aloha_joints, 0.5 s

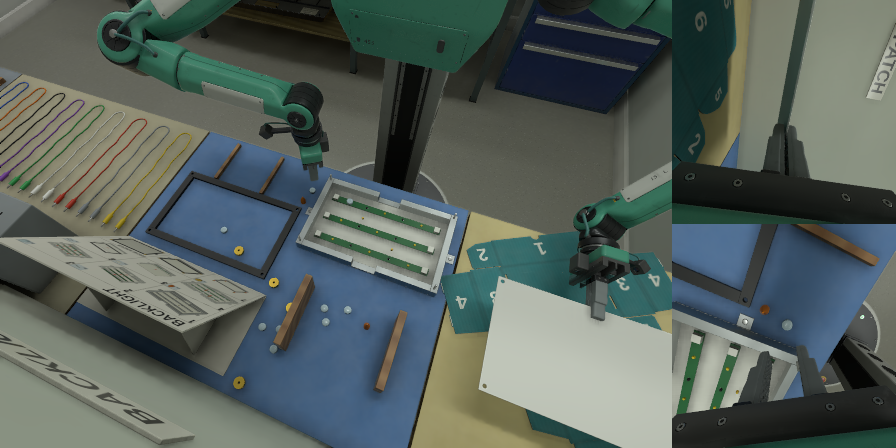R joints 65 44 -105 135 -127 81 -27, 316 -150 861, 0 0 -100, -84 -55 0, 29. L joints 55 81 -122 108 -75 -71 63, 464 503 896, 100 0 0, 0 1 100, 1. Torso joints 711. Base. Camera 793 131 1549, -44 -21 -87, -38 93 -3
[0.961, 1.413, -2.132, 1.881, -1.316, -1.245, 1.107, 0.01, 1.131, 0.772, -1.840, 2.361, -2.212, 1.411, -0.467, 0.26, 0.711, 0.000, 0.000, 0.000]

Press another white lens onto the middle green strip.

[0.960, 1.412, -2.132, 1.880, -1.318, -1.251, 1.108, 0.00, 1.047, 0.778, -1.894, 2.261, -2.324, 1.322, -0.446, 0.26, 0.711, 0.000, 0.000, 0.000]
